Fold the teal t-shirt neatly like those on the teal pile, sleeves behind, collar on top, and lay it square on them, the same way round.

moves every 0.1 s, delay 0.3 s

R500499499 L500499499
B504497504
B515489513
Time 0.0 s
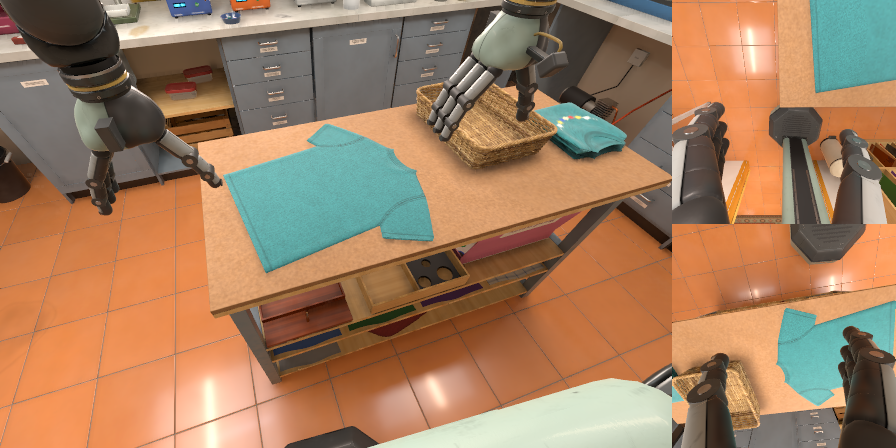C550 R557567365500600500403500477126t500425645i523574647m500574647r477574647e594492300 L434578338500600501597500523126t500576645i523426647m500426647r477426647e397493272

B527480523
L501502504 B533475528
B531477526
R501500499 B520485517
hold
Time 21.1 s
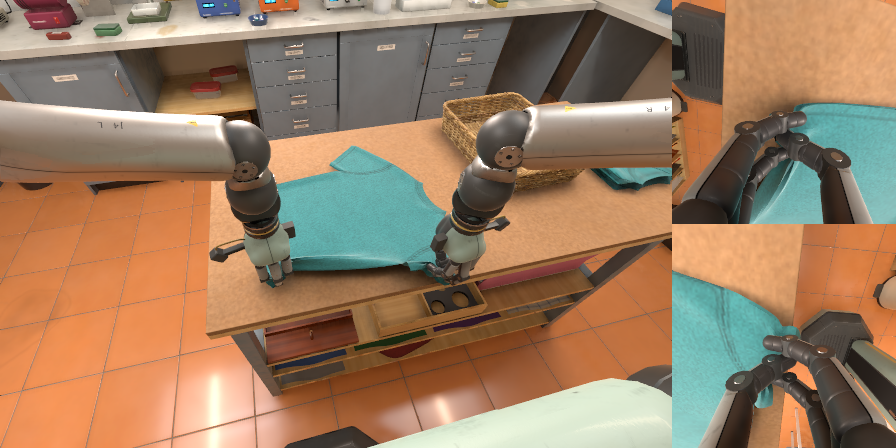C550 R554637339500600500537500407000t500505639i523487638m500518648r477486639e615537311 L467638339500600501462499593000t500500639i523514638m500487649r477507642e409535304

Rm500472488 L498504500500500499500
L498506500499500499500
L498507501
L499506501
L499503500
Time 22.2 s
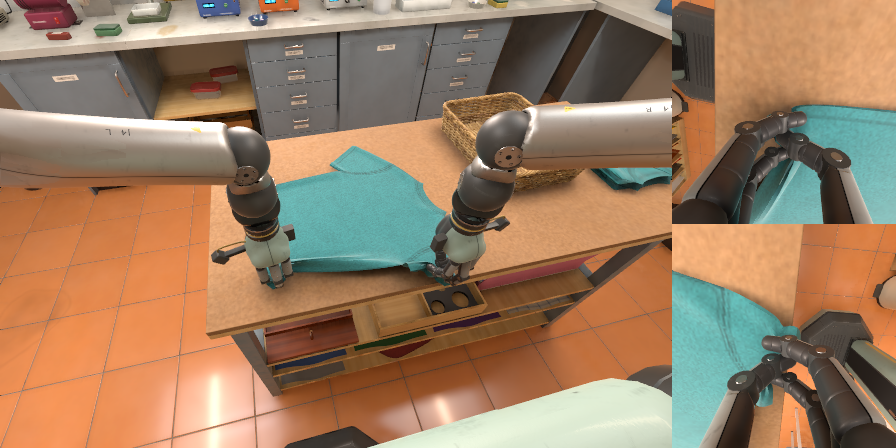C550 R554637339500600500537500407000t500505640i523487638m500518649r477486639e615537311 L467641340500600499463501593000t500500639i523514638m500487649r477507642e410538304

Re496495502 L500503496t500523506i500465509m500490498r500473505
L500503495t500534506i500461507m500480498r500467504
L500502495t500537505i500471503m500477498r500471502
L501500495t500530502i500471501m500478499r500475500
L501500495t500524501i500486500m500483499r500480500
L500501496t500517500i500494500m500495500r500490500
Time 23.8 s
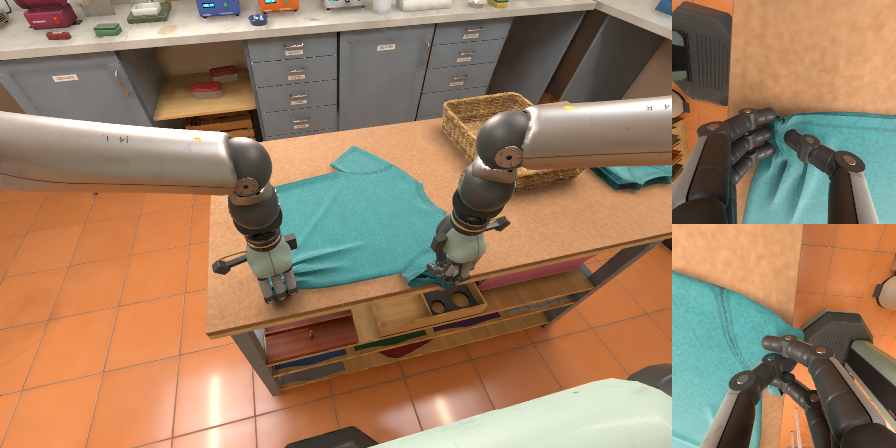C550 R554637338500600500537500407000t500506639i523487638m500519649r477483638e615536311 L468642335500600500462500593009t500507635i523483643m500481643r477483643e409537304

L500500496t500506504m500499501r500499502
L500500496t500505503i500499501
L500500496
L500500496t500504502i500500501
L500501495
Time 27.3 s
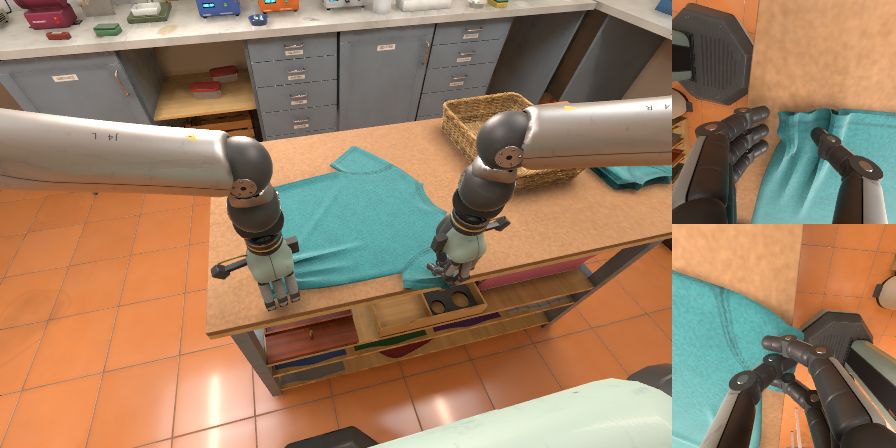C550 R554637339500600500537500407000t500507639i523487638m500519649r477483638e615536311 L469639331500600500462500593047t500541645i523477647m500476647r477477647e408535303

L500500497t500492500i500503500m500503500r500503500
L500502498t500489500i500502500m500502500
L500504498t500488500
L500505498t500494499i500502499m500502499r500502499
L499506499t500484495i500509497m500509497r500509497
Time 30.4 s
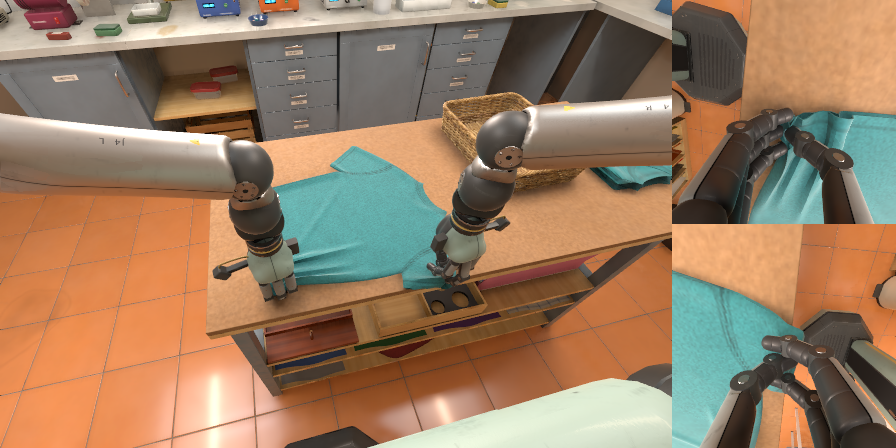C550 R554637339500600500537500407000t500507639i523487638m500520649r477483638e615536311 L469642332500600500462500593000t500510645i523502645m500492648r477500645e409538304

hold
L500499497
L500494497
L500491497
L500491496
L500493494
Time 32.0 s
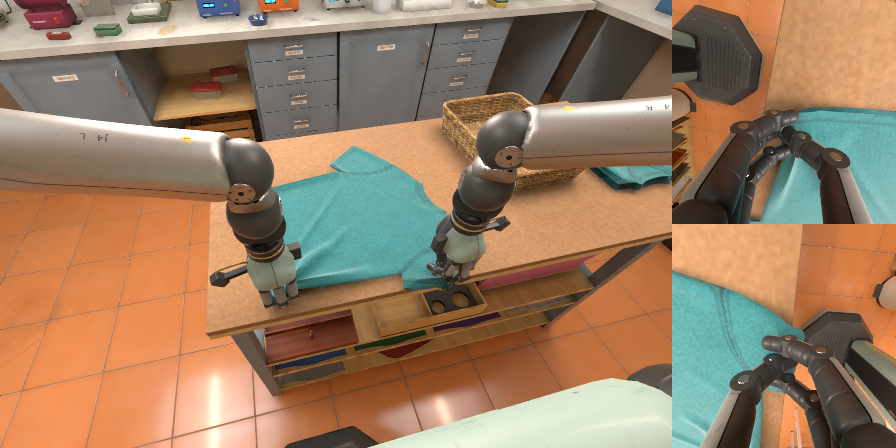C550 R554637339500600500537500407000t500507639i523487638m500520649r477483638e615536311 L471637326500600500462501593000t500506644i523506643m500490648r477504644e407535303

hold
R499493501t500515488i500501501m500471488r500502501 L499498500
R498486503500499499500t500511491i500503502m500474490r500504502 L499496501
R497484505499499499500t500508493i500504503m500476491r500505503 L499495502499500500500
R496484507t500506495i500504503m500477492r500505503 L498495502498500499500e500495499
R495483509t500505496i500504503m500478492 L497495504498500499500
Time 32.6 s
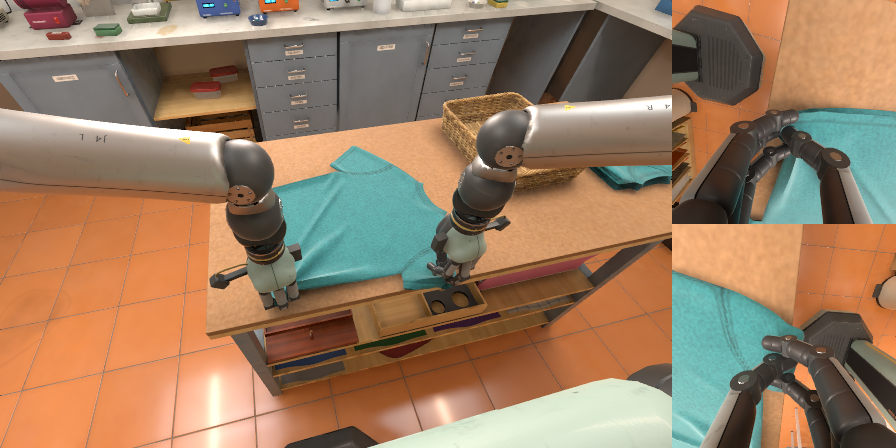C550 R554636339500600500537500407000t500507639i523487638m500520649r477484638e615535311 L471637325500600499462501593000t500506644i523506643m500490648r477504643e407535303

R495483510499500499500t500505497m500479493r500503502 L497495504498500499500
R494483512t500505497m500480493 L497496504498500499500
R493484513499500499500t500504497m500481493r500502501 L497496505498500499500
R493485515 L497496506498500499500
R493485516499500500500 L497496506497500499500
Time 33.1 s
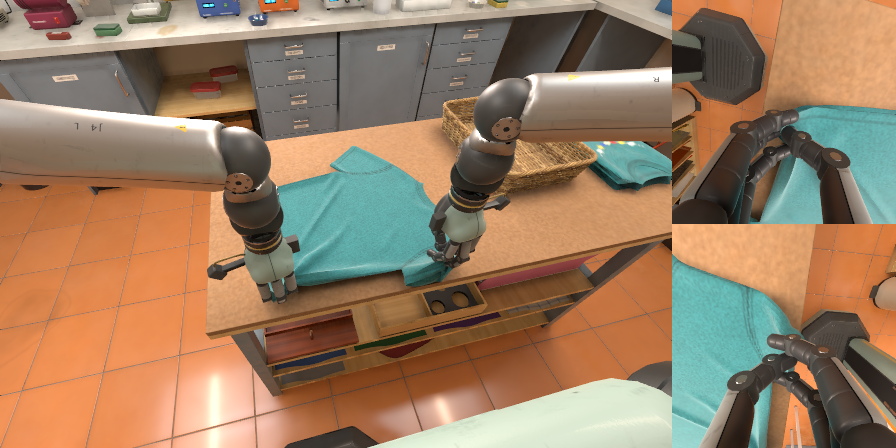C550 R552628344501600498538498408000t500506640i523492642m500518649r477489641e612531312 L470634327502600496463504593000t500506644i523506643m500490648r477504643e407533302

R492485517499500500500 L497496506497500499500
R491486519499500499500 L496496506497500499500
R491488520499501499500t500504497e477486511 L496497506498500499500
R490489521499500499500t500505497i500501501m500485494e475482510 L496498507498500499500
R490491523499500499500e474487511 L496498507497500498500
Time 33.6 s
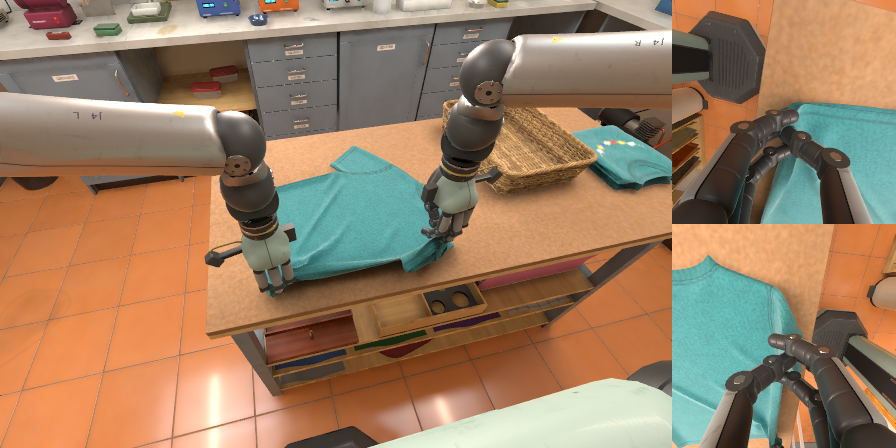C550 R549620352502600496538496408000t500505640i523492642m500516649r477491642e606527316 L469632331503600491463509592000t500506644i523506643m500490648r477504643e407532302

R490495523e475495512 L496499507497500498500
R490500524499500500500 L496500507497500499500
R490504523499500500500 L496501507497500499500
R491508522499500499500 L497502506498500499500
R491511520t500490505i500511503m500495498r500513504 L497503506498500499500
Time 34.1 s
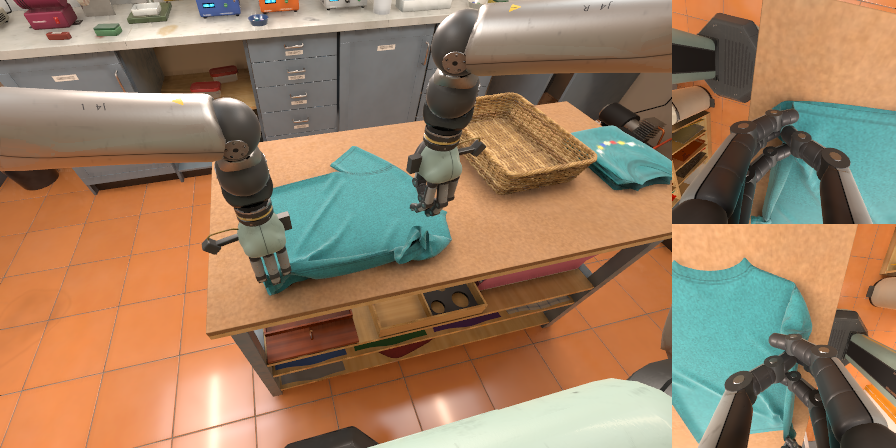C550 R544615365503600494537493408000t500505640i523493643m500513649r477491642e593520322 L467631335506599486463515592000t500506644i523506643m500490648r477504643e408533303

R491513517499500499500 L496504505498500499500
R493514515i500509503 L497504505497500499500
R493513515t500499501i500501501m500492497r500502501 L497504505497500499500
R494513515500500500500t500500501i500499500m500495498r500499500 L498504504498500499500
R494512514499500500500t500501500i500499500r500499500 L498504503498500499500
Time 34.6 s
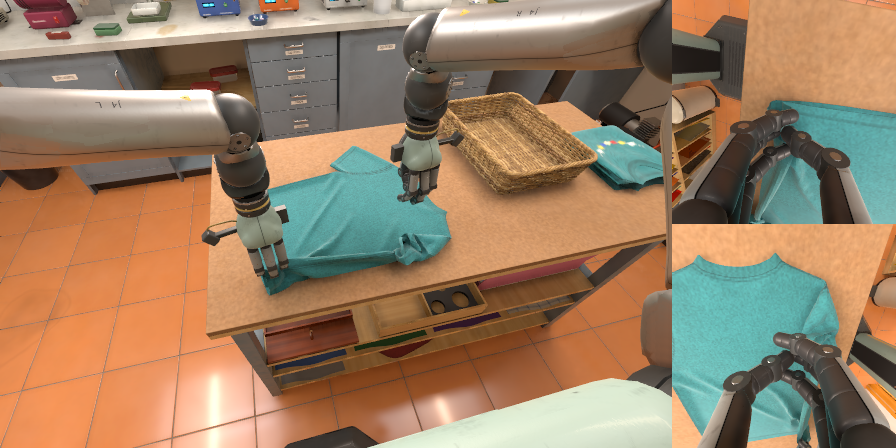C550 R539620377504599491537490408000t500500642i523500645m500513649r477500645e580524329 L466633339508598481463521591000t500506644i523506643m500490648r477504643e410534304

R493512513499500499500i500501500 L497503503498500499500
R494512512t500499500r500501500 L497503503498500499500
R495512511 L498503502498500499500
R495512509500500500500t500500499 L499503501498500499500
R496512507499500500500t500501499 L499503502498500499500
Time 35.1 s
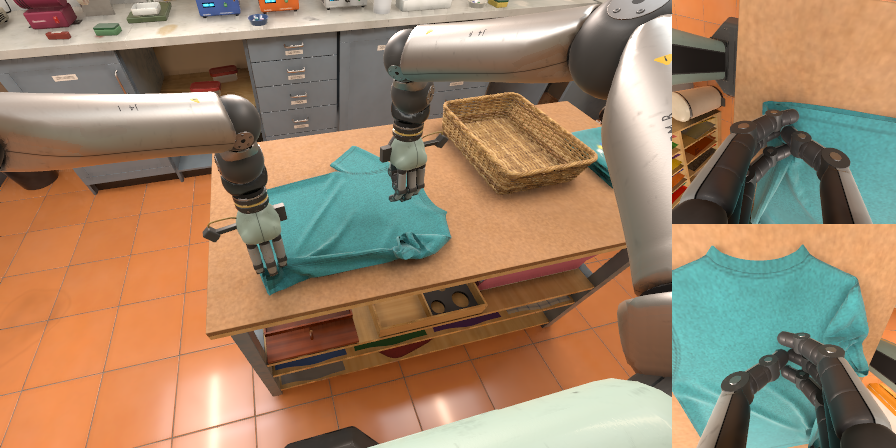C550 R536628385505599489537488408000t500496644i523502646m500511648r477502646e569530333 L465636341509597476464526590000t500506644i523506643m500490648r477504643e413537305

R497512505i500499500 L499503501
R498511504500500499500t500502500r500499500 L498503500499500499500
R499507501
L499500499
Rt500501500 L500499499
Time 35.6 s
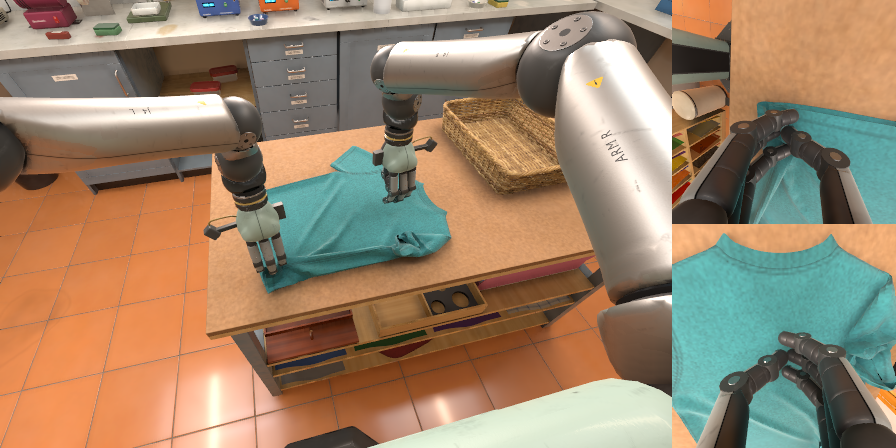C550 R534635391505599487537486408000t500496644i523503646m500511647r477503646e560536336 L464638343511595472464530589000t500506644i523506643m500490649r477504643e416539306

Ri500501500r500501500
Rt500500499
Rt500500499
hold
Rt500502500i500499500r500499500
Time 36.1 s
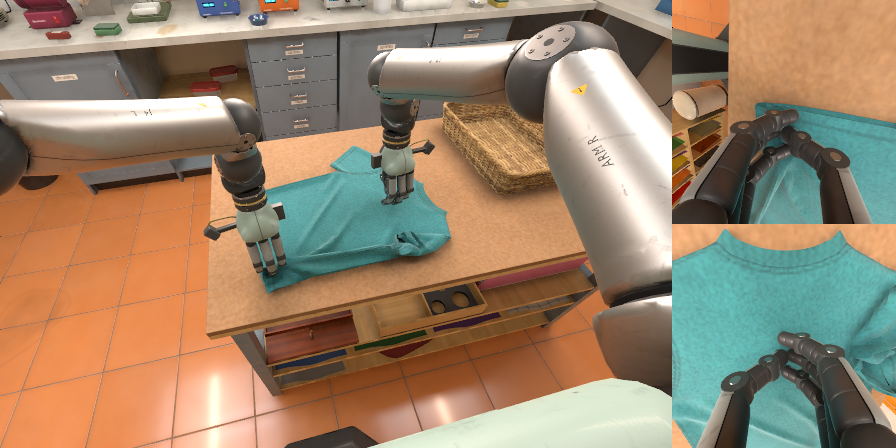C550 R534637392506599487537486408000t500496644i523503646m500511647r477503646e559538336 L464638343512595472465531588000t500506644i523506643m500490649r477504643e416539306

R500498497500498500500t500501500i500500499r500501500
R501493494500491501500t500494501i500507501m500502499r500507501
R502489491500485502500t500483501i500517501m500510499r500517501
R503488489501483502500t500478501i500519501m500514500r500519501
R503489488501483501500i500516500m500512500r500516500
R503489487500483501500
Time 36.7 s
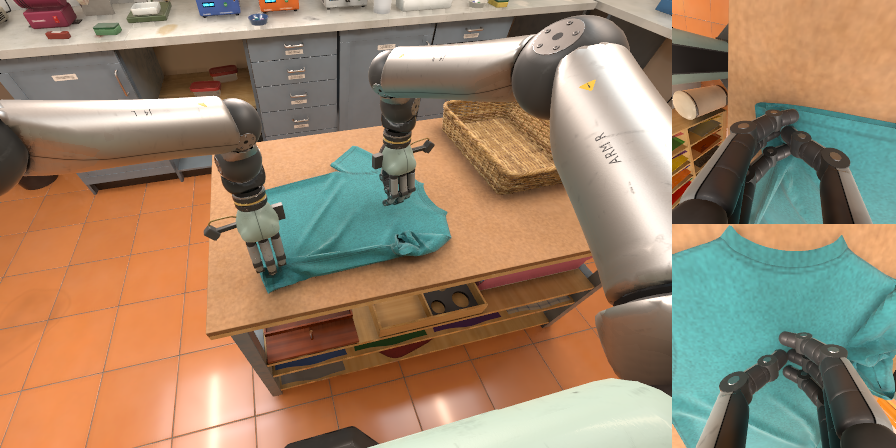C550 R534636390506599488546487412000t500494644i523506646m500511647r477506646e560537336 L464638343512595472465531588000t500506644i523506643m500490649r477504643e416539306

R503489486500483501500
R503490485500483502500
R503491484501483502500m500501500e517494495
R504491483501483502500e518498496
R504492483500484501500e516497495
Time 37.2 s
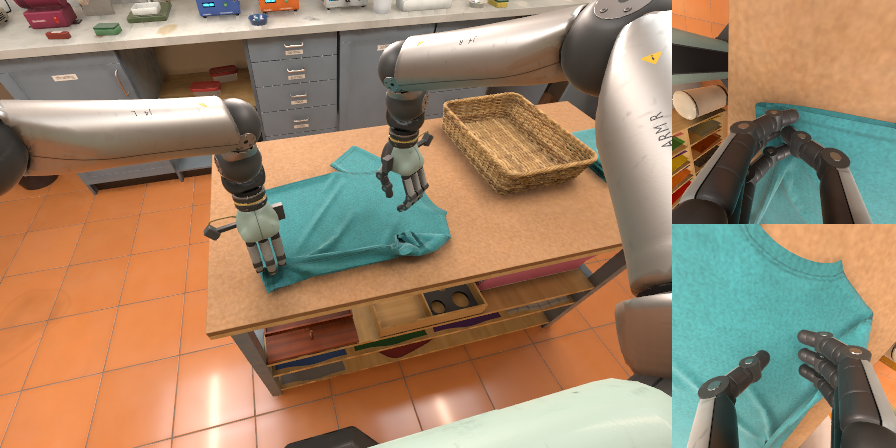C550 R536630384507599491572489431032t500474645i523524647m500524647r477524647e568528333 L464638343512595472465531588000t500506644i523506643m500489649r477504643e416539306

R504493483500483501500
R504494482500483501500
R503494482500483502500
R504495482500483502500
R504497482501483501500e516501494
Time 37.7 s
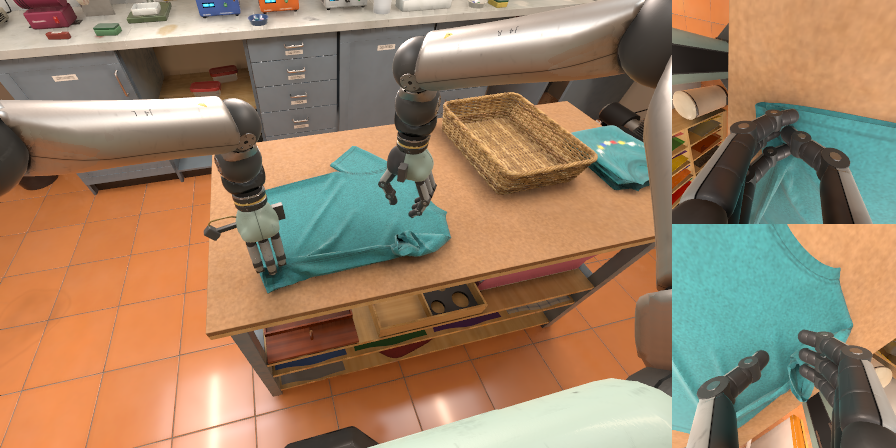C550 R538627376506600494590492458033t500474645i523525647m500525647r477525647e579525329 L464638343512595472465531588000t500506644i523506643m500489649r477504643e416539306

R504498482501483501500e515506496
R503499484500483502500
R503499484500483502500
R503499485500483501500
R503498486500483501500
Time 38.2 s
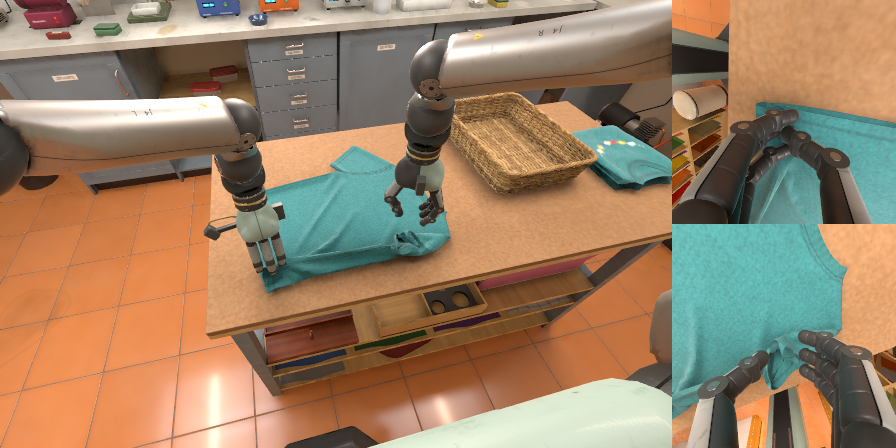C550 R540625367504600497599495489033t500474645i523525647m500525647r477525647e588523325 L464638343512595472465531588000t500506644i523506643m500489649r477504643e416539306

R503499487500483501500
R502499489501483502500
R502499490501484502500e510505496
R502499491500485501500e509509498
hold
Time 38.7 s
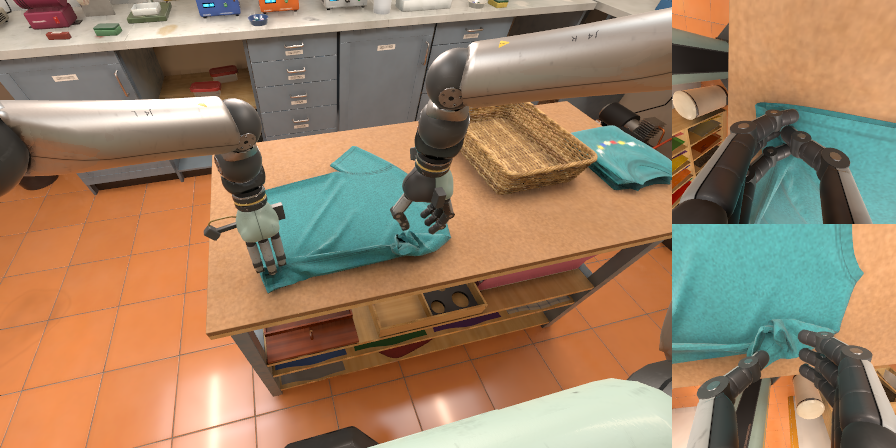C550 R542625360502600499598498522033t500474645i523525647m500525647r477525647e595522322 L464638343512595472465531588000t500506644i523506643m500489649r477504643e416539306

R499499498500498500500
hold
hold
hold
hold
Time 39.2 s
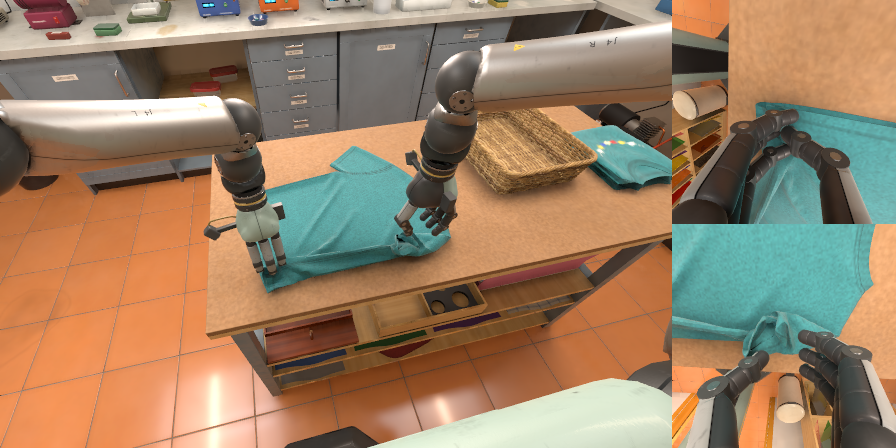C550 R542625357500600500593500538033t500474645i523525647m500525647r477525647e599524320 L464638343512595472465531588000t500506644i523506643m500489649r477504643e416539306

R499504500
R499509500
R499514501
R499516501
R498517501
R498516500
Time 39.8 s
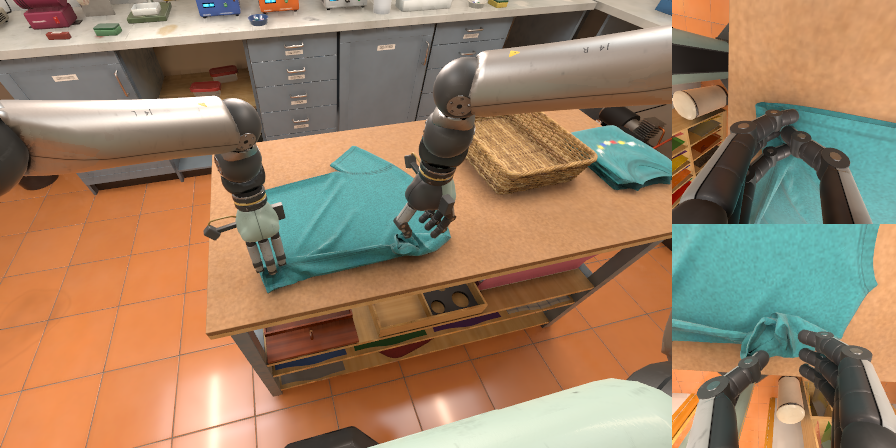C550 R542628358501600500593500538033t500474645i523525647m500525647r477525647e599526321 L464638343512595472465531588000t500506644i523506643m500489649r477504643e416539306

R498514501e500515505
R499511500e501516504
R500506499
hold
hold
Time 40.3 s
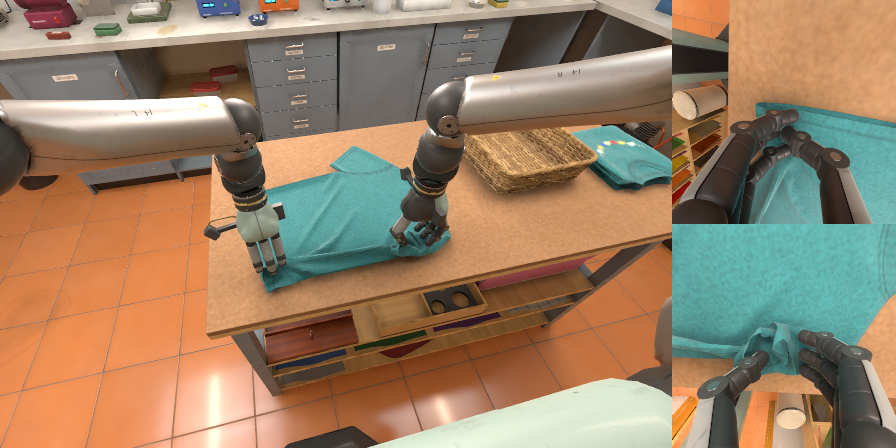C550 R542637359500600500593500538033t500473645i523525647m500525647r477525647e597531323 L464638343512595472465531588000t500506644i523506643m500489649r477504643e416539306

hold
Rt500501500
Rt500504500i500496500m500496500r500496500
Rt500506500i500495500m500495500r500495500
Ri500495500m500495500r500495500
Rt500506500i500495500m500495500r500495500
Rt500506500i500495500m500495500r500495500
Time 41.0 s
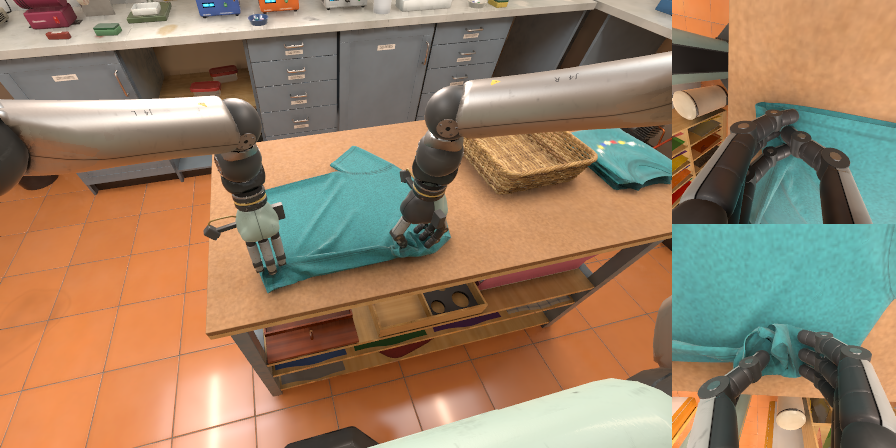C550 R542638359500600500593500538030t500475645i523523647m500523647r477523647e597533324 L464638343512595472465531588000t500506644i523506643m500489649r477504643e416539306

Rt500506500i500495500m500495500r500495500
Rt500506500i500495500m500495500r500495500
Rt500506500i500495500m500495500r500495500
Rt500506500i500495500m500495500r500495500
Rt500506500i500495500m500495500r500494500
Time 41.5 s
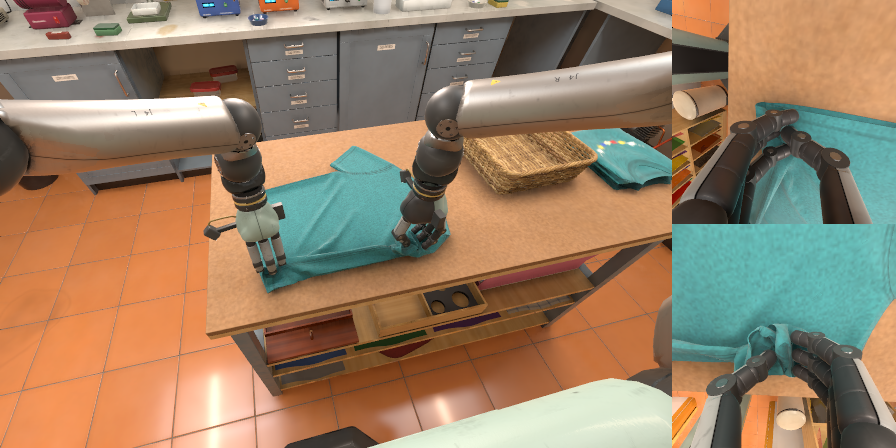C550 R542638359500600500593500538015t500483645i523516647m500516647r477516647e597533324 L464638343512595472465531588000t500506644i523506643m500489649r477504643e416539306

Rt500506500i500495500m500495500r500494500
Rt500506500i500495500m500494500r500494500
Rt500506500i500494500m500494500r500494500
Rt500507499i500494500m500492499r500494500
Rt500503498i500494499m500496498r500493499
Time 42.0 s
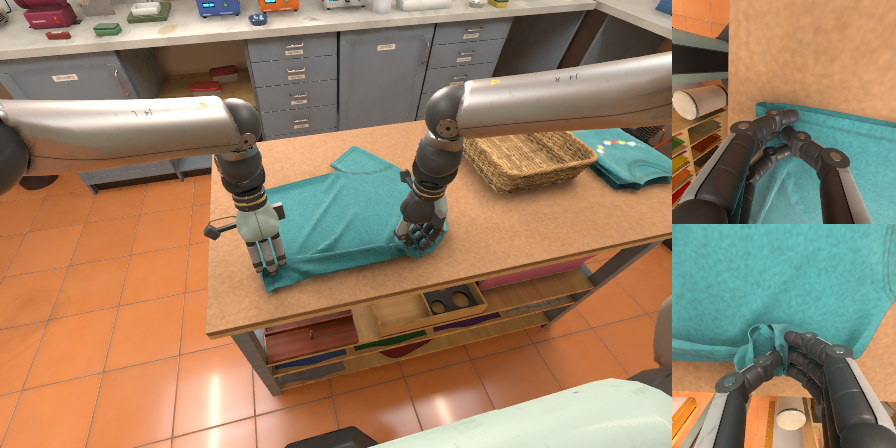C550 R542638359500600500593500538002t500490646i523509647m500511647r477509647e597533324 L464638343512595472465531588000t500506644i523506643m500489649r477504643e416539306

Rt500508497i500497499m500493498r500497499
Rt500514494i500495498m500489496r500495497
Rt500520491i500493497m500486495r500493496
Rt500520490i500493496m500485494r500492496
hold
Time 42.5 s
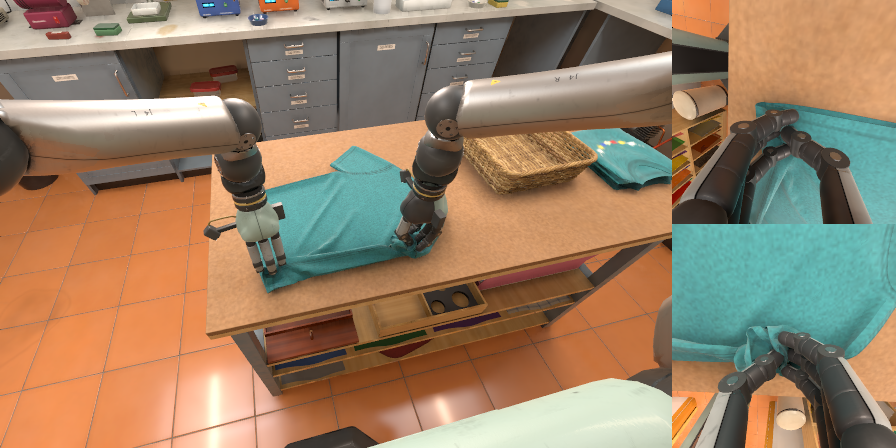C550 R542638359500600500593500538001t500491646i523503647m500510649r477502647e597533324 L464638343512595472465531588000t500506644i523506643m500489649r477504643e416539306

Rr500497499
hold
hold
Ri500498499
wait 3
R499494501
R500489503
R500485504
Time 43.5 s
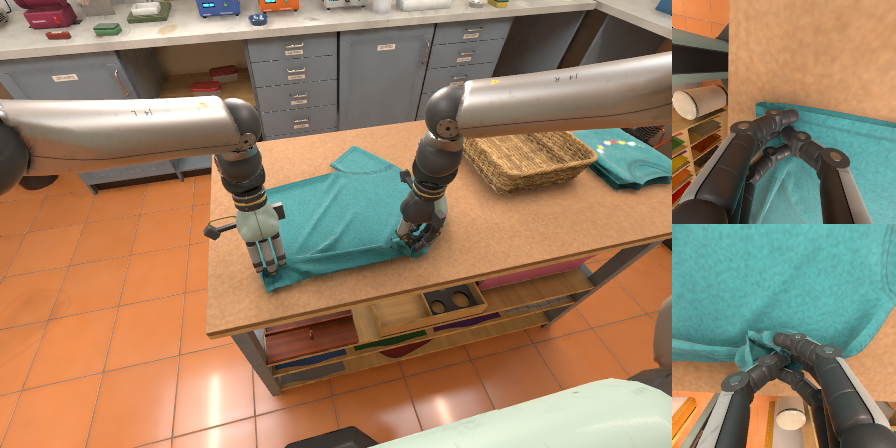C550 R542638359500600500593500538001t500495646i523497644m500513650r477495643e597533324 L464638343512595472465531588000t500506644i523506643m500489649r477504643e416539306

R500484505
R500482506
R500480506m500482493
R500480506
R500480506
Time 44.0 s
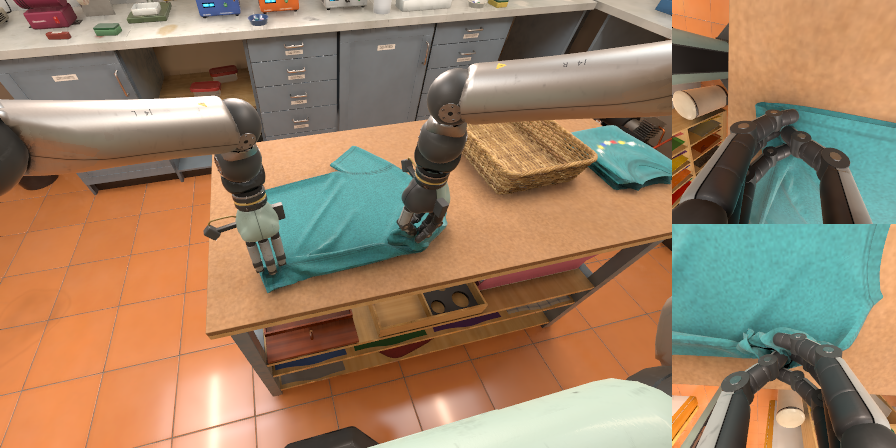C550 R542632362500600500593500538000t500495646i523497644m500513650r477495643e598531323 L464638343512595472465531588000t500506644i523506643m500489649r477504643e416539306

R500480505
R500482505
R500485505
R499488503
R499493501
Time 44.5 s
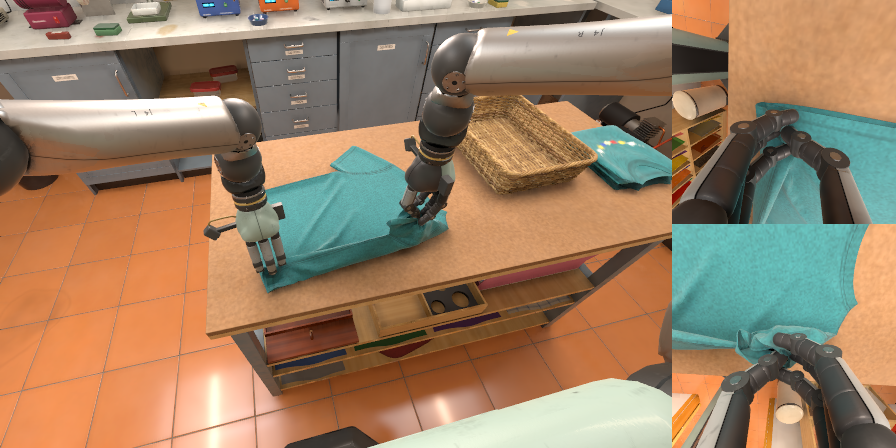C550 R543621365500600500593500538000t500495646i523497644m500513650r477495643e597526322 L464638343512595472465531588000t500506644i523506643m500489649r477504643e416539306

R500497500
hold
hold
hold
hold
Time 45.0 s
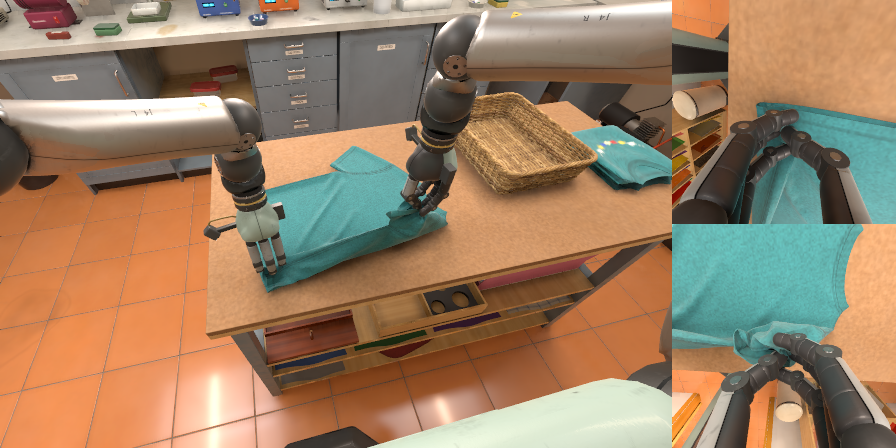C550 R543617367500600500593500538000t500495646i523497644m500513650r477495643e596524322 L464638343512595472465531588000t500506644i523506643m500489649r477504643e416539306

hold
R497501504499500499500
R496504510497500499500
R494507514496500499500 L499500500499500500500
R494510515496500498500
R494511515497500498500 L499500500
R494512515497500499500
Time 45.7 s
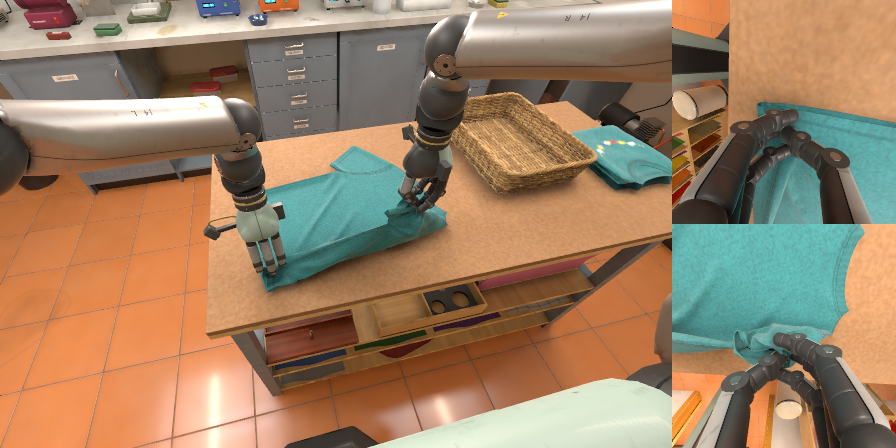C550 R542619370501600497593500537000t500495646i523497644m500513650r477495643e593525324 L464638343512595472465531588000t500506644i523506643m500489649r477504643e416539307

R494512514497500499500
R494513514497500498500 L499500499499500499500
R494513513497500498500 L498500500
R495513513497500498500 L498500500
R496513511497500498500 L499500500499500500500
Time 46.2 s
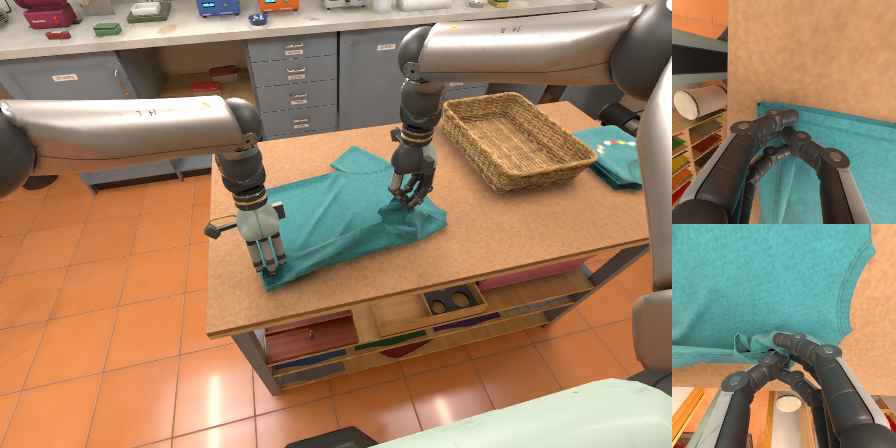C550 R539626379504599489593500537000t500495646i523497644m500513650r477495643e580529330 L464638344512595471465532588000t500505644i523506643m500489649r477504643e417540307

R496513509497500499500
R497511508497500499500e467512506
R497509507497500498500e466510504 L499500499
R497507505497500498500e467512503
R497505503497499499500
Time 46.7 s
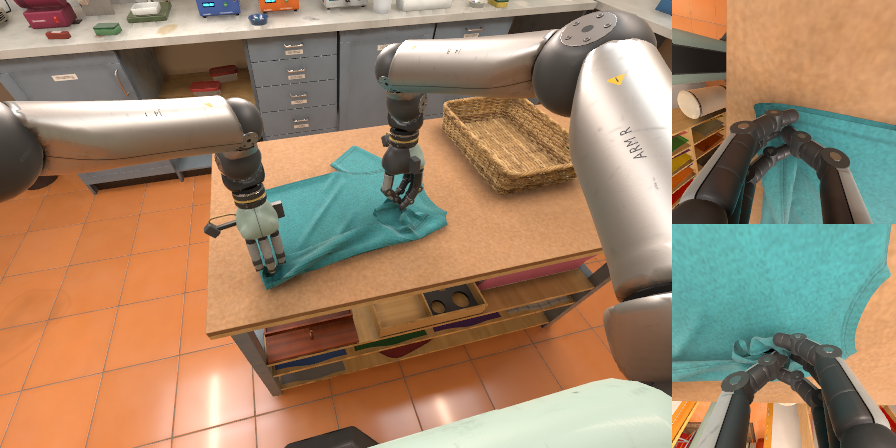C550 R537634385507598482593500537000t500495646i523497644m500513650r477495643e565535335 L463639344512594469465533587000t500505644i523506643m500489649r477504643e418540307

R498502501 L500499499
hold
hold
R500499498
hold
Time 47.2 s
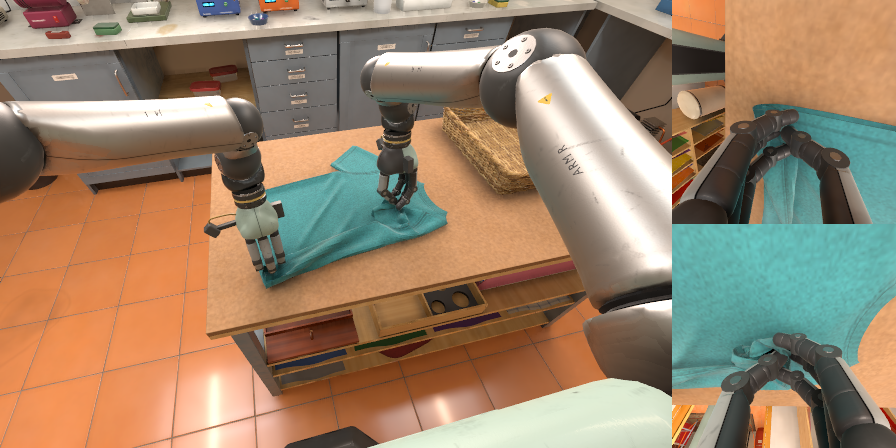C550 R536637388509597478592500538000t500495646i523497644m500513650r477495643e552540336 L463639345512594469465533587000t500505644i523506643m500489649r477504643e419540307

hold
Rm500483493
Rt500508494i500505501m500489495r500507501 Lt500494496i500494502m500510496r500495502
Rt500491498i500518503m500502497r500519503 Lt500506499i500483503m500499497r500484503
Rt500480500i500526503m500511497r500528503 Lt500514501i500478503m500493498r500480503
Rt500478500i500524502m500513498 Lt500516501i500479502m500491498r500481502
Ri500514501r500515501
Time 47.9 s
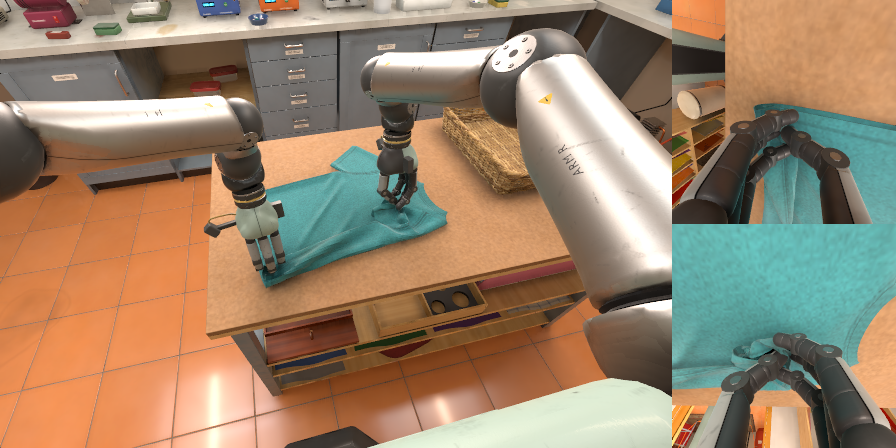C550 R536637388509597478592500538001t500495645i523498644m500513649r477496643e552540337 L463639345512594469465533587000t500506644i523506643m500489649r477504643e419540307

Rt500491500i500506500m500505500 Lt500506501
Rt500497500 Li500498500
hold
Rr500501500
hold
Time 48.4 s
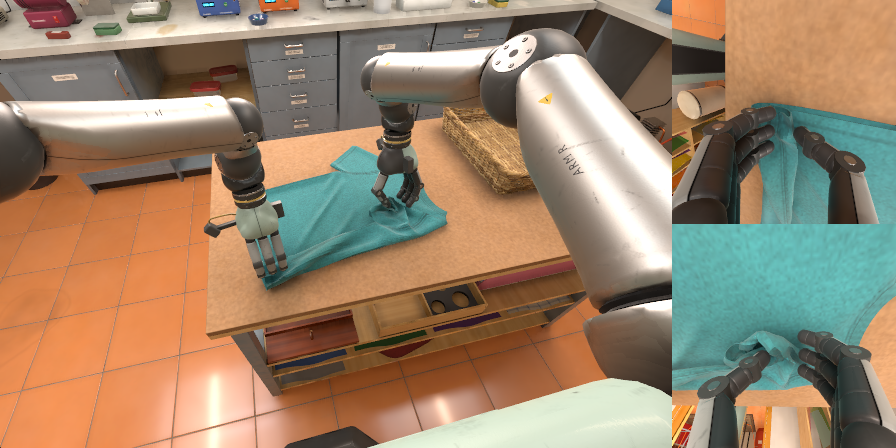C550 R536637388509597478592500538033t500474645i523525647m500525646r477524647e552540337 L463639345512594469465533587022t500521645i523481646m500481646r477482647e419540307

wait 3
R500499497
hold
hold
R500496499502500500500 L499496501502500501500
R500493500504500501500 L498492503505500502500
R500490500505500502500 L497489504508500503500
R499488500506501503500 L497488504509500503500
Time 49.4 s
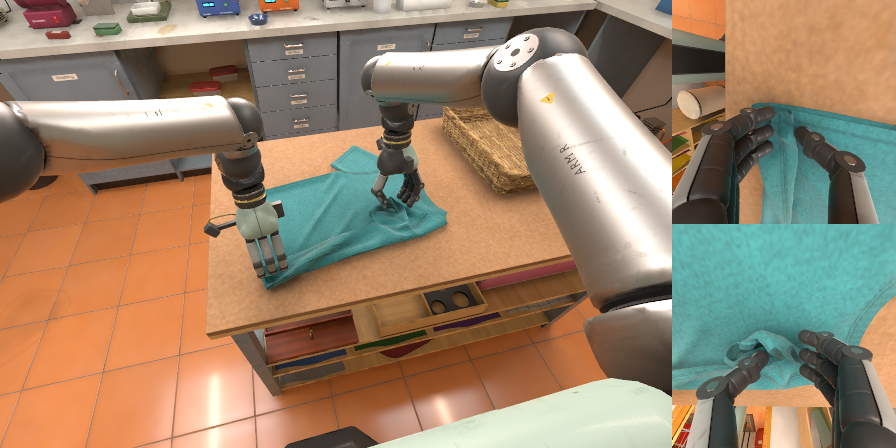C550 R536637388509597478592500538034t500473645i523525647m500525646r477525647e552539337 L463639345512594469465533587023t500521645i523481646m500481646r477481647e419540307

R497487501507500503500 L497487506510500504500
R497486501507500503500 L497486507511500504500
R498487501507500503500 L497486506510500504500
R498487502507500503500 L496487506510500504500
R498489501506500502500 L497490505508500503500
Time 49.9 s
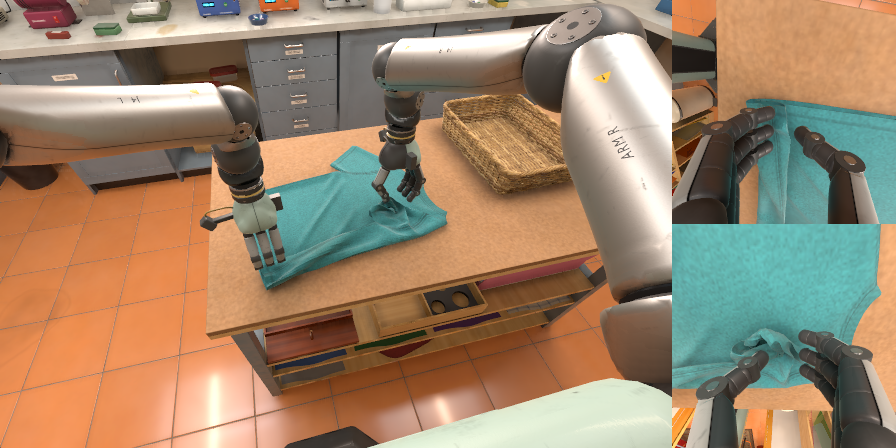C550 R535632390505599488593500538034t500473645i523525647m500525646r477525647e563533335 L462633348507598483463519591023t500521645i523481646m500481646r477481647e414535305

R498491501505500502500 L497492503506500502500
L498495501504500502500
hold
L500499499
hold
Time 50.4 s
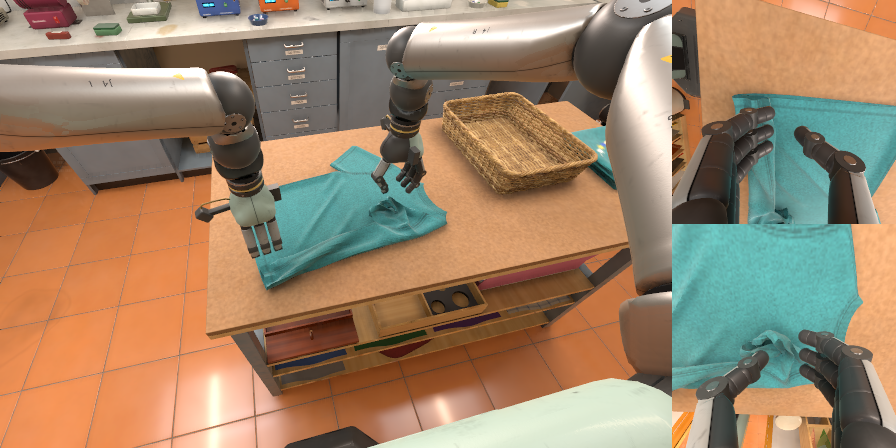C550 R534626391501600500593499538034t500473645i523525647m500525646r477525647e572529333 L460628352501600499463501593023t500521645i523481646m500481646r477481647e411529303

R500498498500501500500t500498500i500502500m500502500r500502500
R500498497500504501500t500495500i500505500m500505500r500506500
R500499497501507501500t500491500i500509500m500509500r500509500
R500500497501509501500t500489500i500511500m500511500r500511500
R500500497501511502500t500488500i500512500m500512500r500511500
